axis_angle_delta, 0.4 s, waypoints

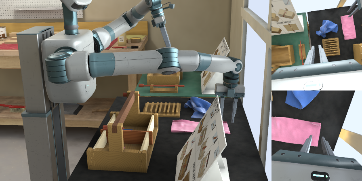R 755 41 867, -5 -1 -100, 100 3 -5, 41. L 463 402 1143, 31 -1 -95, 2 -100 1, 18. Base. Camera 597 -1639 1559, -15 94 -31, 99 15 -3

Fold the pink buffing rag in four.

right position: 0.2 0.2 -3.8; rotation: -0.13 0.11 0.99 0.4
left position: 0.0 0.0 0.0
base: 0.0 0.0 0.0
